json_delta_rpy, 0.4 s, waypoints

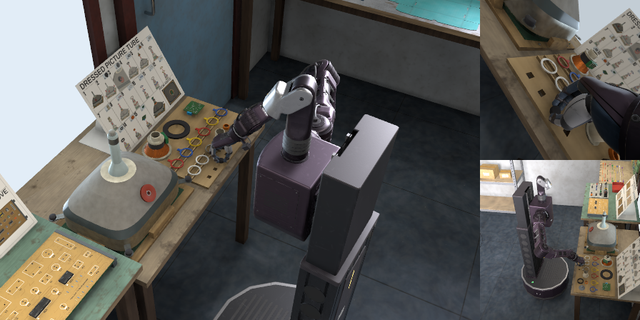R 420 -250 722, 0 0 -100, 90 43 0, 13, tips 13 25 104, 20 50 105, 5 51 105, -8 34 48, -18 34 43. Base. Camera -325 915 2067, 36 -62 -70, -85 -53 3

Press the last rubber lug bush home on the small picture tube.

{"arm": {"position": {"x": 0.7, "y": 0.2, "z": 12.9}, "grip": 0.00, "thumb": {"thumb_x": 0.5, "thumb_y": 11.8, "thumb_z": -3.6}, "index": {"index_x": -1.2, "index_y": -5.7, "index_z": -1.9}, "middle": {"middle_x": -0.3, "middle_y": -6.8, "middle_z": -2.8}, "ring": {"ring_x": -0.5, "ring_y": 0.6, "ring_z": -0.5}, "little": {"little_x": 0.1, "little_y": 0.5, "little_z": -0.1}}, "base": {"forward": 0.0, "left": 0.2, "turn_left": 0.0}}
